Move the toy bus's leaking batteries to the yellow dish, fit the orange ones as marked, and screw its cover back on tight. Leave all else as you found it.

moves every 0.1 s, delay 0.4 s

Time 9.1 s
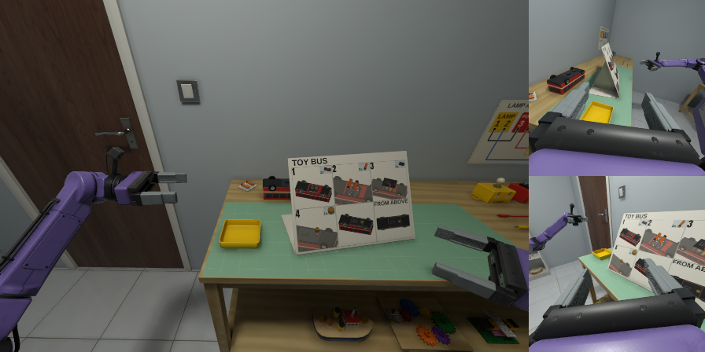C528 R590582318422507562561486578094e627558202 L448569356599507514514496401094e382607277

hold
R500498500 L500499500
R500495500e500495500 L500495500e500495500
R500489500e500489500 L500489500e500489500
R500483500e500482500 L500482500e500482500
R500478499e500478500 L500477499e500478500
R500472500e500475499 L500472500e500474501
R500469500e499473499 L500469500e500472501
R500471500e499473500 L500471500e500473501
R500474500e500474500 L500474500e500475500
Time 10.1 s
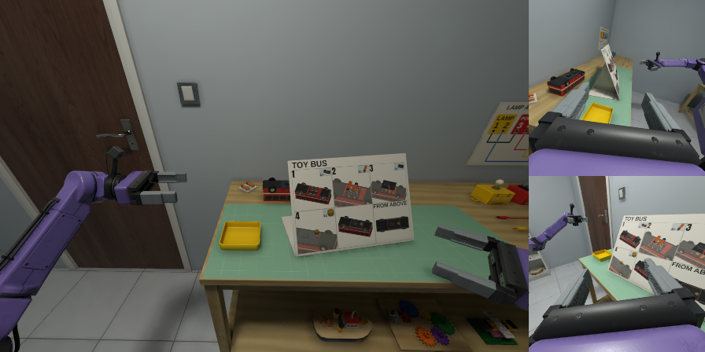C528 R590582318422507562561486578094e627557202 L448568356599507514514496401094e382606277

R500474500e500474500 L500474500e500474500
R500474500e500474500 L500474500e500474500
R500474499e500475500 L500474499e500474500
R500474499e500475500 L500474499e500475500
R500475500e500475500 L500475500e500475500
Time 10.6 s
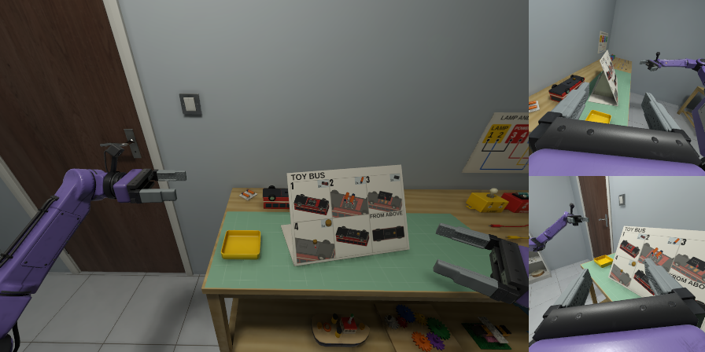C528 R590581318422507562561486578094e627556202 L448567356599507514514496401094e382605277

R500476500e500475500 L500476500e500476500
R500476500e500476500 L500476500e500475500
R500476500e500476500 L500476500e500476500
R500475500e500476500 L500475500e500475500
R500475500e500475500 L500475500e500475500
